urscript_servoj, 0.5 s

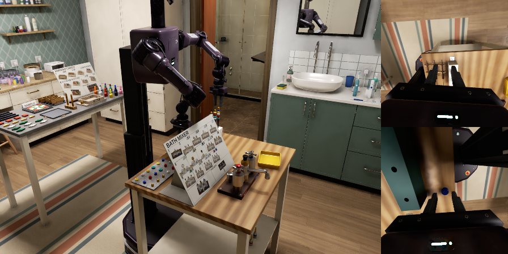R joints 49 -3 -117 92 -67 -42 113, 155 61 40, 0 0 -100, -96 29 0, 36. L joints 79 79 -106 124 -68 -17 18, 323 318 192, 0 0 -100, 92 -40 0, 32. Torso joints 922. Base. Camera 627 -1479 814, -24 89 -40, 97 26 -1
servoj([0.8561, -0.0546, -2.0373, 1.6040, -1.1752, -0.7251, 1.9771]) # right
rq_move(173) # right
servoj([1.3723, 1.3793, -1.8496, 2.1563, -1.1841, -0.2911, 0.3129]) # left
rq_move(180) # left
set_torso([0.922])
set_base([0.000, 0.000, 0.0000])

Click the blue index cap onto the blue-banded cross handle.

servoj([0.8281, -0.0534, -2.0758, 1.5373, -1.0863, -0.7244, 1.8977]) # right
set_base([0.000, 0.000, 0.0004])
